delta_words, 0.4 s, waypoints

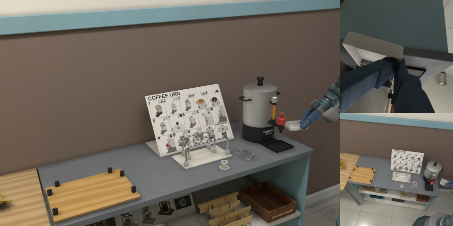R 655 669 1635, -70 70 -12, 17 0 -99, 2. Base. Camera 1550, -1 33 94, 100 4 0

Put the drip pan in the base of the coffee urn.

R left 40 down 1 near 89 ccw 7 tipright 1 close 2 B500500500
